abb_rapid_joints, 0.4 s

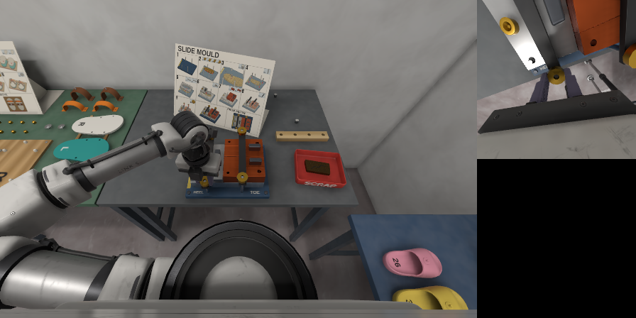R joints -90 96 92 140 -92 -84 139, 535 106 81, 0 0 -100, -16 -99 0, 31. Torso joints 643. Base. Head 0 54. Camera 243 0 604, 58 0 -81, 0 -100 0
MoveAbsJ [-89.7,96.3,92.0,139.8,-92.5,-83.8,139.2], vmax, fine, tool0;
g_MoveTo 30.7;
Set_torso [642.8];
Set_base [0.0,0.0,0.0];
Set_head [0.1,54.4];

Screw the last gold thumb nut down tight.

MoveAbsJ [-89.4,95.5,92.0,139.9,-91.7,-84.8,162.8], vmax, fine, tool0;
g_MoveTo 42.7;
Set_head [-0.1,54.3];
